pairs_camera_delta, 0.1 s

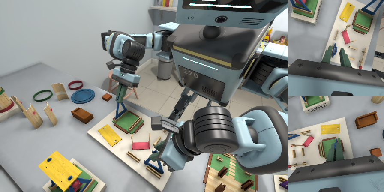R -106 13 590, -31 92 24, -81 -39 44, 3. L 38 170 413, -45 51 73, 48 -55 68, 25. Base. Camera 1326, 2 -77 -64

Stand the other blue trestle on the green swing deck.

R: position x=+0 y=+8 z=+6 rotation rx=+0.6 ry=+0.0 rz=+0.0 grip=-3 | L: position x=+0 y=+8 z=+6 rotation rx=+0.0 ry=-0.1 rz=+0.0 | base forward=+0 left=+0 turn_left=+0.0
